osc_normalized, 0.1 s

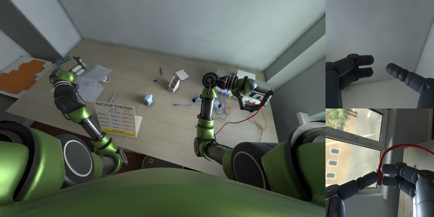R 315 -417 1254, -68 -67 -29, -8 47 -88, 3, tips 0 -11 128, 12 10 131, -12 9 131. L 552 422 1314, 99 -10 13, 8 99 11, 20, tips 0 19 129, 12 -18 130, -12 -18 130. Base. Head 0 62. Camera 98 0 1655, 47 0 -88, 0 -100 0

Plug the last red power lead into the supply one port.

[-0.005, -0.056, 0.149, -0.009, -0.158, -0.089, 1.00, 0.000, 0.009, -0.003, 0.000, -0.007, -0.006, 0.000, -0.007, -0.005, 0.000, -0.002, 0.001, 0.000, 0.000, 0.000, 0.69, 0.000, 0.000, 0.000, 0.000, 0.000, 0.000, 0.000, 0.000, 0.000, 0.000, 0.000, 0.000, 0.000, 0.000]
